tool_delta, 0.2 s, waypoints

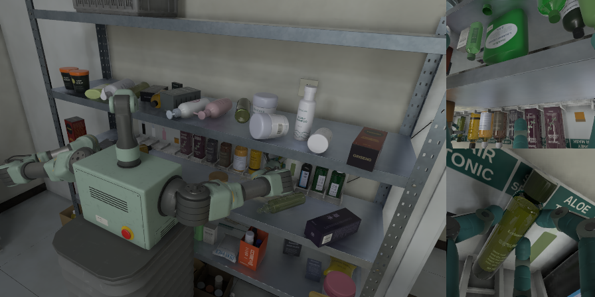R 350 680 1270, 58 1 81, 81 0 -58, 35, tips 0 -29 147, 20 14 145, -19 14 145. L -472 740 1153, 43 85 30, -85 27 46, 142, tips 0 82 147, 71 -41 147, -71 -41 147. Base. Camera 1766, 2 44 90, 100 -5 0

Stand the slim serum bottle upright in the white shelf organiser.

R500500501500500500486t500510497i496493498m505494497 L500500500 B500500500
